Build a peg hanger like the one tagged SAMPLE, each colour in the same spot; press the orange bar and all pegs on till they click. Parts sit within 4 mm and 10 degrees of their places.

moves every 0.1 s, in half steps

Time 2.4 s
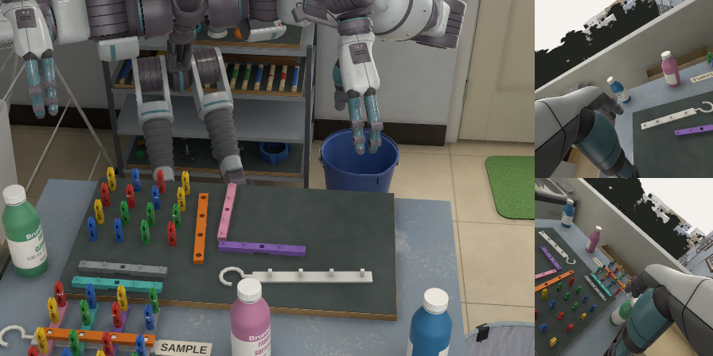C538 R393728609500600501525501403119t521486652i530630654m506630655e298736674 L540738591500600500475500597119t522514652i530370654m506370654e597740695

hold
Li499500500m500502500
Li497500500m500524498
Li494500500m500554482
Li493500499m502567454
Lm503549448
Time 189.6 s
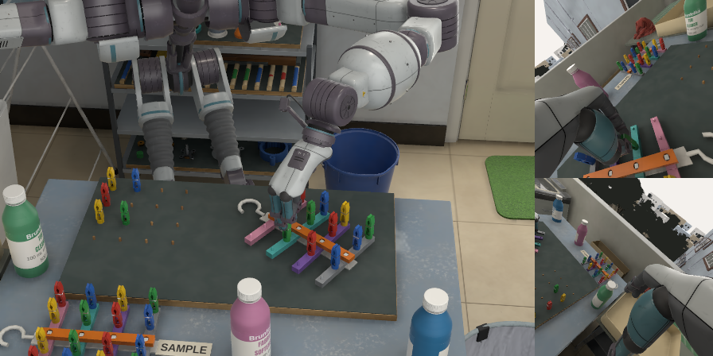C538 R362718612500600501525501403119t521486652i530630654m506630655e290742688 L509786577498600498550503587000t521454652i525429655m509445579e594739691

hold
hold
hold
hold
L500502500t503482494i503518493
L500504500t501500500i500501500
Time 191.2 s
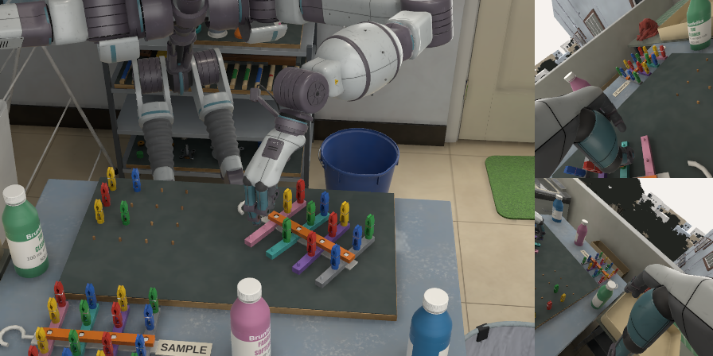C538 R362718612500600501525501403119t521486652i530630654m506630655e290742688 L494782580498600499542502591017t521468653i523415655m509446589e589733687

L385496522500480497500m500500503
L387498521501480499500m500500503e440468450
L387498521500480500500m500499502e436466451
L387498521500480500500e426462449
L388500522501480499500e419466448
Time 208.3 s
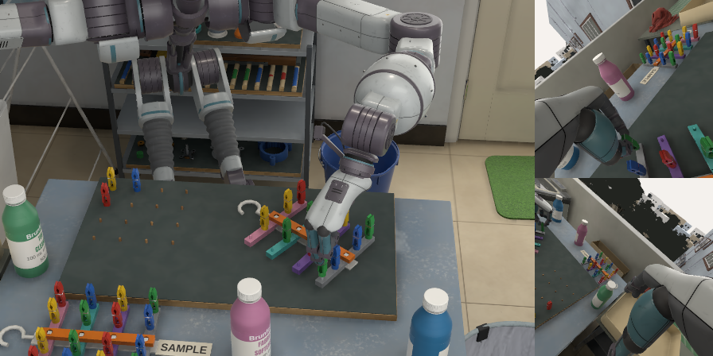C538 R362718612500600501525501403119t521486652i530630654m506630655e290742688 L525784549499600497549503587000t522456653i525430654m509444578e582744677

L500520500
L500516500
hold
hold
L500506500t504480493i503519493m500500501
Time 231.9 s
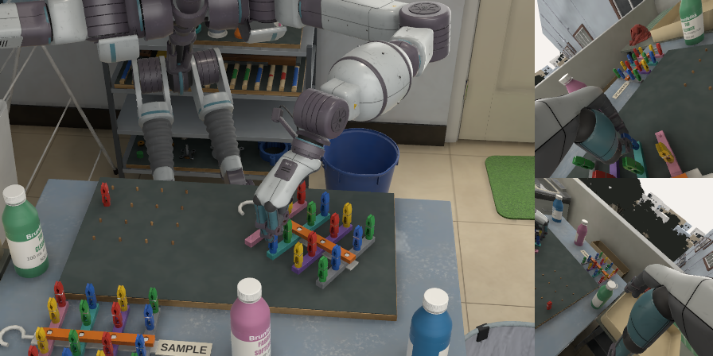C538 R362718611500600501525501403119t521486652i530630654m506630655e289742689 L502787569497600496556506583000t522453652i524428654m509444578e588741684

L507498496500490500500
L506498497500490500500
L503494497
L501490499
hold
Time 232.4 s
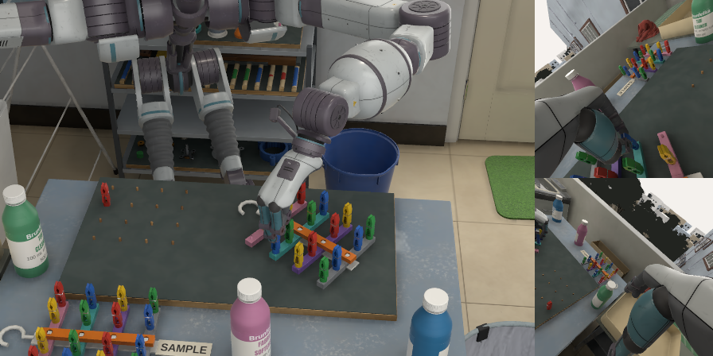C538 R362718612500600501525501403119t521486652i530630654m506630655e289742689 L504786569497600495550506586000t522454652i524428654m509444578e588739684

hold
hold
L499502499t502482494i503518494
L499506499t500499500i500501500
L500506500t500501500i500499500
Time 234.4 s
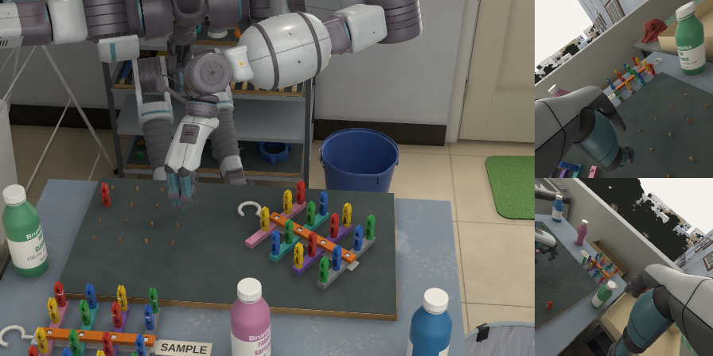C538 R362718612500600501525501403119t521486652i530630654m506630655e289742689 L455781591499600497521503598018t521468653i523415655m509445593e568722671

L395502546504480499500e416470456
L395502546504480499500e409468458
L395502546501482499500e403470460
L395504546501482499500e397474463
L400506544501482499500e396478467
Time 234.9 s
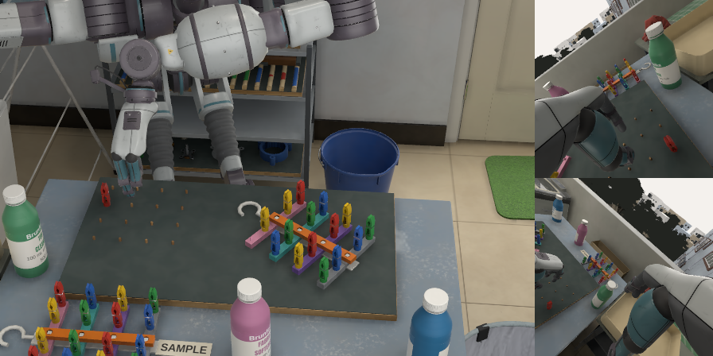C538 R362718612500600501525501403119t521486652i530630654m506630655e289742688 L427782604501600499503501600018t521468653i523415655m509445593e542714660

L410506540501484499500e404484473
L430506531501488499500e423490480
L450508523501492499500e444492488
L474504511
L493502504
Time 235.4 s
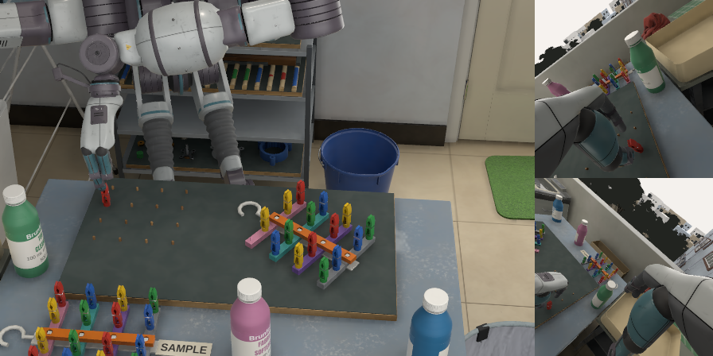C538 R361718612500600501525501403119t521486652i530630654m506630655e289742689 L412783611502600500494500600018t521468653i523415655m509445593e524711656

hold
hold
L501518499t500498500i500501500
L499534499t500494500i500504500
L499532499
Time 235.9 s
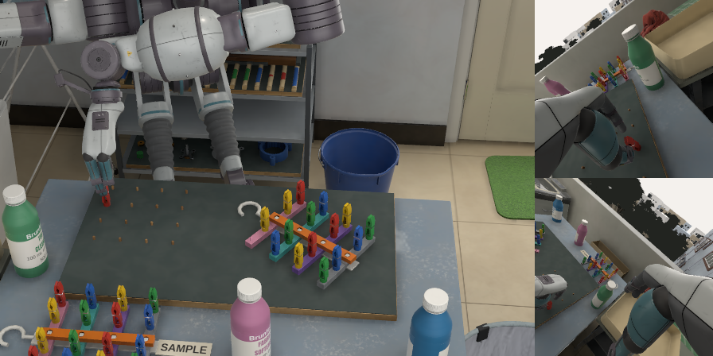C538 R361718612500600501525501403119t521486652i530630654m506630655e289742689 L413788611502600500494500600013t521465653i523417655m509445593e524713655

L501520499t500495500i500504500
L501512501t500495500i500504500
Lt500496500i501504500
Lt500495500i501504500
Lt500495500i501504500
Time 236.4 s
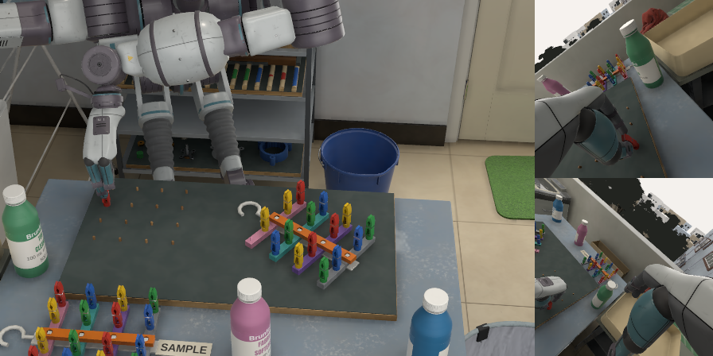C538 R361718612500600501525501403119t521486652i530630654m506630655e289742689 L413790611502600500494500600003t522458653i524423655m509445593e524715654

Lt500495500i500504500
Lt500495500i500504500
L500496500t499500500i500502500
L500484500t500495498i501505498m500500499e500486506
L510472496t501488496i502511496m500501496
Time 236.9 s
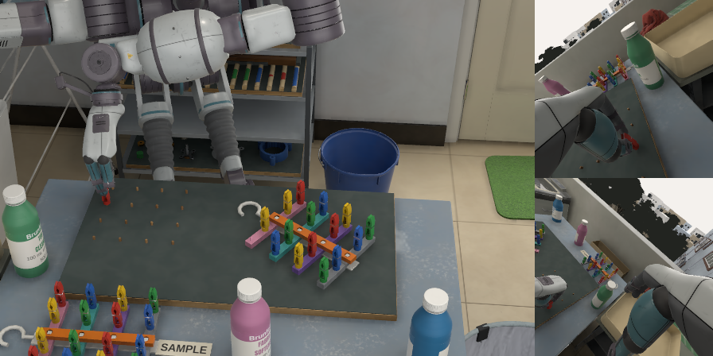C538 R362718612500600501525501403119t521486652i530630654m506630655e289742689 L413788610502600500494500600000t521455653i524426655m509445592e524713655

L537470486499508501500t502482493i503516494
L567474474499516501500t502483494m500500496
L590480466499520501500m500500496e597510528
L601486461499522501500m500500496e607514536
L604492461499522501500m500500496e608522540
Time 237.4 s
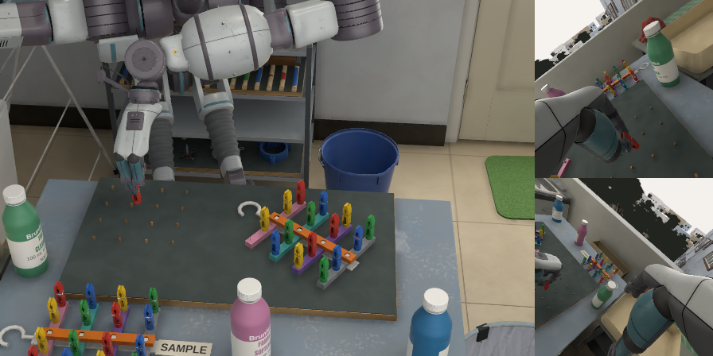C538 R362718612500600500525500403119t521486652i530630654m506630655e289742689 L434782602501600498511501599000t522453653i525427654m509446586e545714661

L602496462500522500500e601526541
L604498461500524500500m500500496e598532544
L605498459499524501500e593534547
L605500459499522501500m500500496e583536545
L604502461499522501500e576534546
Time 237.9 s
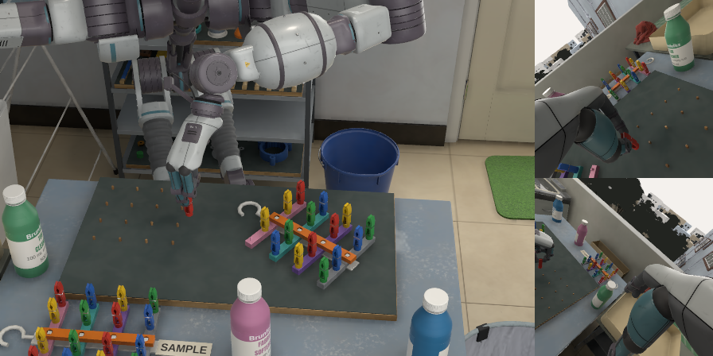C538 R362718612500600500525500403119t521486652i530630654m506630655e289742689 L462782591500600497532502595000t522453653i525427654m509446580e570723673

L604500461499524501500e570536546
L602504462499524501500m500498499e559538541
L597504462497520500500e546534533
L584504466497518500500e538534527
L564506474500514500500e525528517
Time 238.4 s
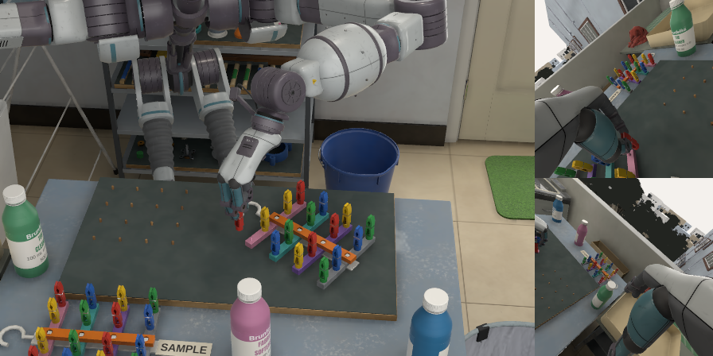C538 R362718612500600500525501403119t521486652i530630654m506630655e289742688 L487783581499600496551504586000t521453653i525427654m509444579e585732683

Re501502496 L546508484500510500500e515514513
L520504492e508504509
Re501502496 Le500504503
hold
hold
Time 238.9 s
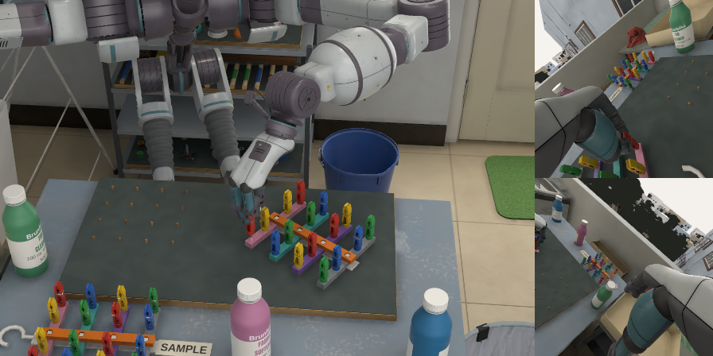C538 R361718612500600501525501403119t521486652i530630654m506630655e290742688 L491783579499600496553504585000t521453653i525427654m509444579e587734685

L501502499499498501500
L503500494494496503500
L503502494
L501506499
L499514501
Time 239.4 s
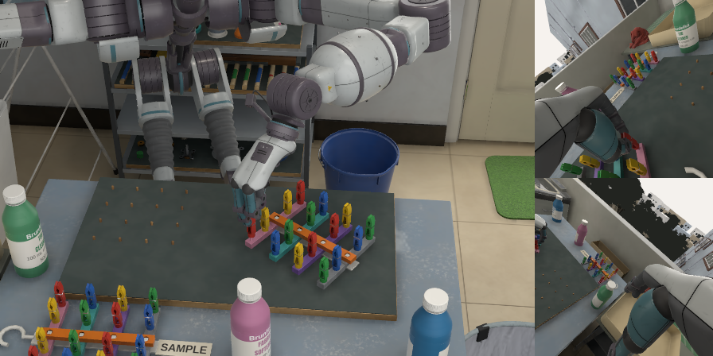C538 R362718612500600501525501403119t521486652i530630654m506630655e290742688 L491784578498600493552507585000t521453653i525427654m509444579e588735685

L499520501
L500516500
hold
Lt503485495
hold
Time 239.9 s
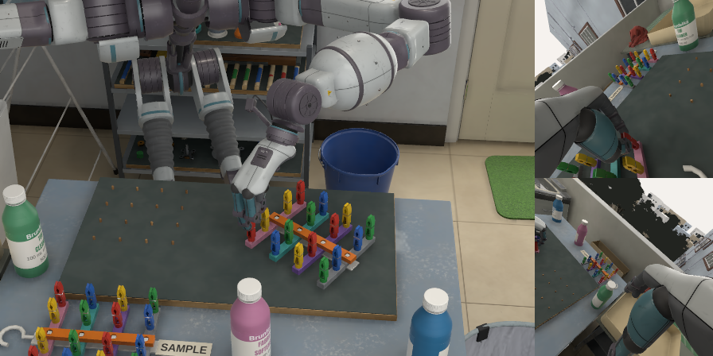C538 R362718612500600501525501403119t521486652i530630654m506630655e290742688 L491787578498600493552507585000t522453653i525427654m509444579e588737685

Lt504481493i503519493
L500506500t505470487i505530487m500501501
L501512499t505467485i505533485
L504520499t505467485m500501500
L504530499m500500499
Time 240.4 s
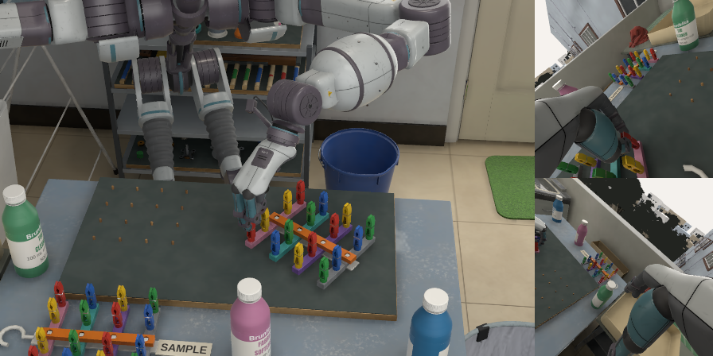C538 R361718612500600500525500403119t521486652i530630654m506630655e290742688 L492787578497600493552508585000t522452652i525427654m509445579e588737685

L504532499i506533484
L504528499t504467485i505533484
L501514499e499498499
L499500499e497490497
L500498497503494500500e496488499
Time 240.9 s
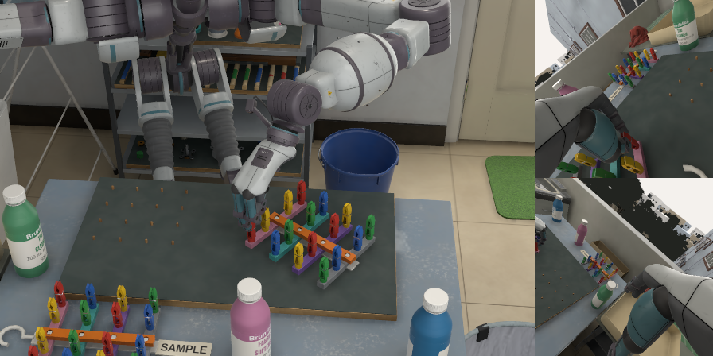C538 R362718612500600501525501403119t521486652i530630654m506630655e290742688 L492787578498600493551507586000t521452652i525427654m509445579e588737685

L503498497500492500500
L501494499500494500500
L500490500
hold
hold
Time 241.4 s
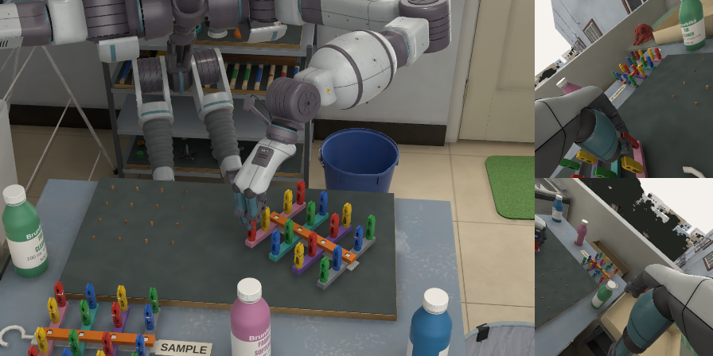C538 R362718612500600501525501403119t521486652i530630654m506630655e290742688 L492786578497600493548507588000t521452652i525427654m509445579e588735685

L500498500
hold
hold
L503502497501496499500
L504506496500494500500
L503506497500496500500
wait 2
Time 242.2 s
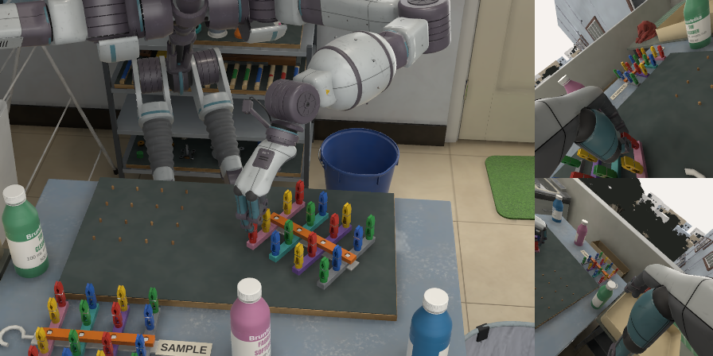C538 R361718612500600501525501403119t521486652i530630654m506630655e289742688 L492787577498600493545507589000t521452652i525427654m509445579e588736685

L500498500t504474489i504525489
Lt501491497i501509497
Lt499500500i499500500
L499502501t499501500i498499500
L500500500
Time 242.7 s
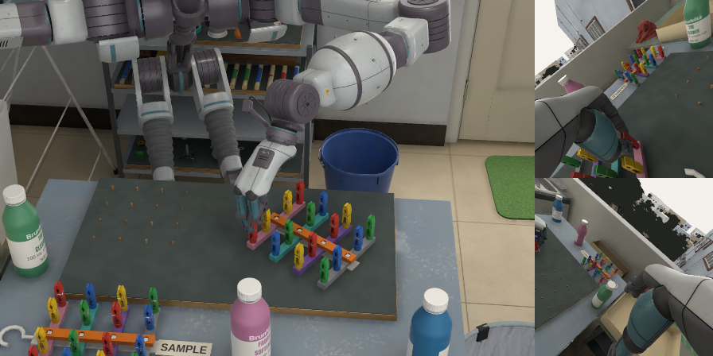C538 R361718612500600501525501403119t521486652i530630654m506630655e290742688 L492787577498600493545507589000t521454653i525425655m509445579e588735685

L501494501t500500499i500500499
L500482500t500502499i500498499
L500470500t501509500i499493500m500501504
L499448504t501516500i498488500m500502508e497472506
L497426508t500515501i497487501m500502509e493462504
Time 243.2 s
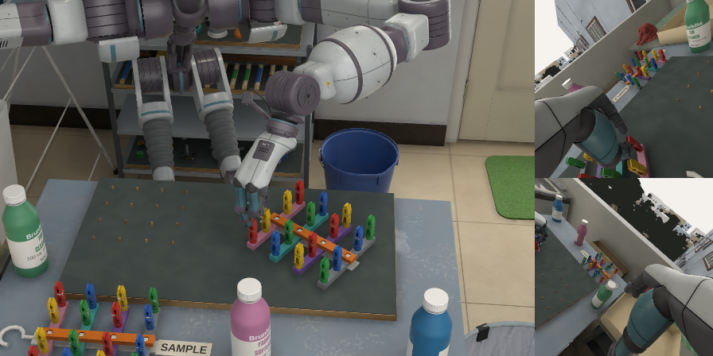C538 R362718611500600501525501403119t521486652i530630654m506630655e290742688 L492780578498600493545507589010t521463652i524418654m509446582e587732685

L488404520t500513501i498488500m500500508e493452510
L481394532t500510501i499490500m499499506e493448513
L469404555i499495500m499499504e495448518
L461422574m500499503
L453460587i500501500
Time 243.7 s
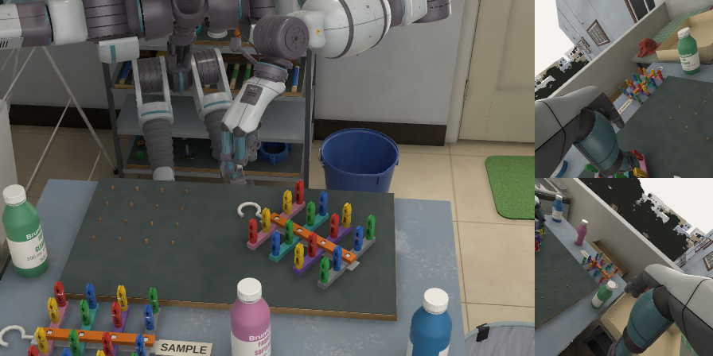C538 R361718612500600501525501403119t521486652i530630654m506630655e290742688 L486755589498600493545507589032t521478653i521404655m508446592e587719690

L453490587m500500501e507476521
L461508572
L474510551
L485510525
L496504507
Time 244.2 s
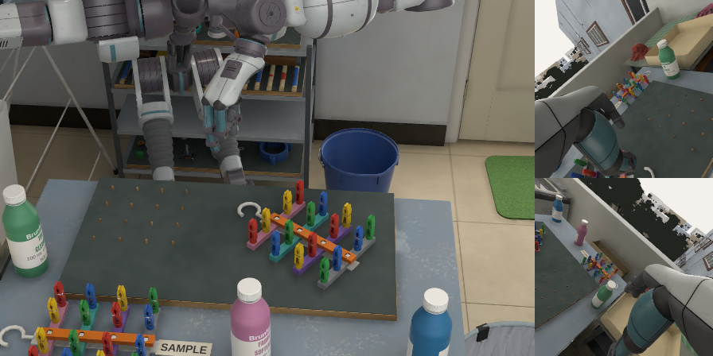C538 R361718612500600501525501403119t521486652i530630654m506630655e290742688 L477755606498600493545507589032t521478653i522406655m508446593e588716694

hold
hold
hold
hold
hold
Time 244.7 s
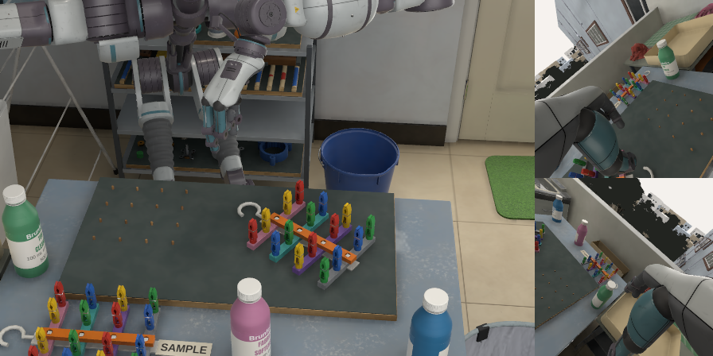C538 R362718612500600501525501403119t521486652i530630654m506630655e290742688 L477755606498600493545507589032t521478653i522406655m508446593e588716694

hold
hold
hold
hold
hold
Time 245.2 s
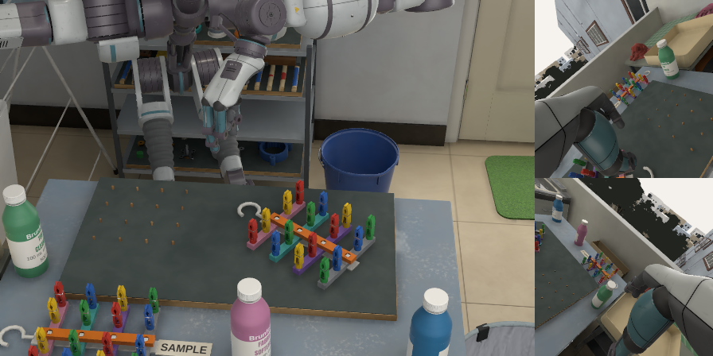C538 R362718612500600501525501403119t521486652i530630654m506630655e290742688 L477755606498600494545507589032t521478653i522406655m508446593e588716694

done
